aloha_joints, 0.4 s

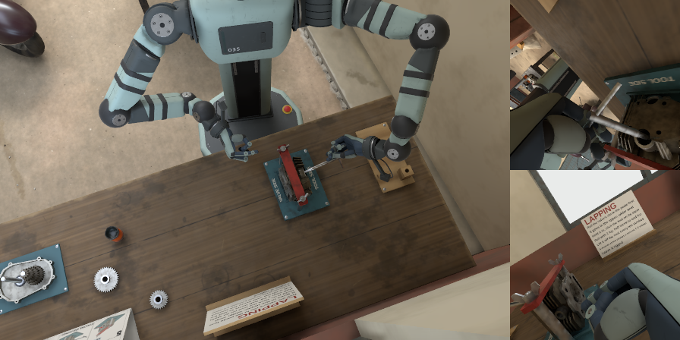R joints 49 45 58 131 -67 25 -70, 378 -15 100, 28 95 -17, 96 -29 -1, 0, tips 17 37 67, 15 40 104, 5 37 62, -8 34 55. L joints 120 52 33 95 24 -67 106, 438 194 140, 19 -94 -27, 82 0 58, 0, tips 12 -52 97, 18 -35 103, 4 -24 94, -9 -37 46. Torso joints 770. Base. Camera 834 -45 1335, -31 2 -95, 13 99 -2
[2.091, 0.900, 0.568, 1.655, 0.416, -1.165, 1.857, 0.00, 0.012, -0.052, 0.097, 0.018, -0.035, 0.103, 0.004, -0.024, 0.094, -0.009, -0.037, 0.046, 0.855, 0.784, 1.012, 2.291, -1.168, 0.435, -1.227, 0.00, 0.017, 0.037, 0.067, 0.015, 0.040, 0.104, 0.005, 0.037, 0.062, -0.008, 0.034, 0.055, 0.770, 0.000, 0.000, 0.000]

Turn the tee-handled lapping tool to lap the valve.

[2.415, 1.073, 0.303, 2.085, 0.385, -0.387, 1.113, 0.00, 0.019, -0.071, 0.082, 0.014, -0.021, 0.094, 0.003, -0.023, 0.094, -0.009, -0.036, 0.047, 0.856, 0.780, 1.014, 2.288, -1.167, 0.440, -1.226, 0.00, 0.018, 0.037, 0.068, 0.015, 0.040, 0.104, 0.005, 0.037, 0.062, -0.008, 0.034, 0.055, 0.770, 0.000, 0.000, 0.000]
